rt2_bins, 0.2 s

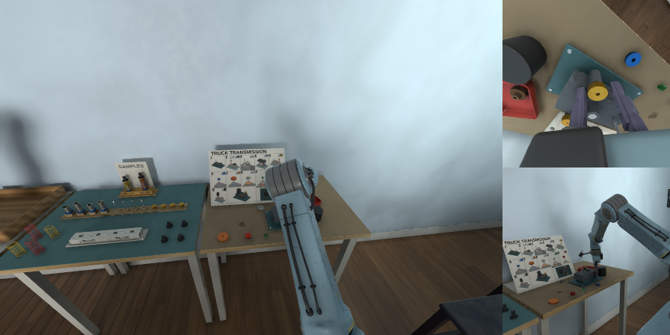R 625 -121 877, 1 0 -100, -71 71 -1, 33. Camera 30 175 1487, 86 -10 -51, -11 -99 0

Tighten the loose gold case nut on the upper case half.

0 130 133 128 128 128 219 139
